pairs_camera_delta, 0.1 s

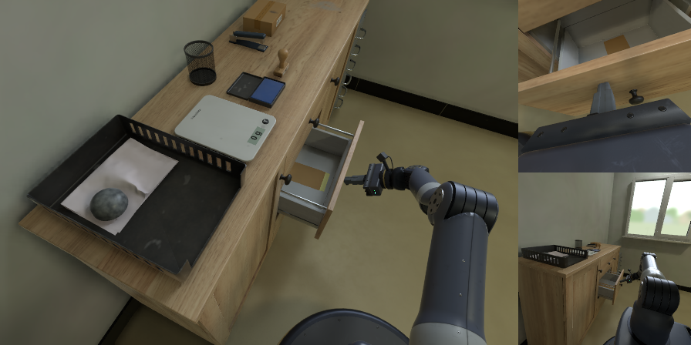R 321 28 1028, -76 5 65, 42 -72 55, 0. Camera 998, 3 -59 -81

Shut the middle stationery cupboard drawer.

position x=-36 y=-14 z=+9 rotation rx=+0.1 ry=-0.2 rz=+0.0
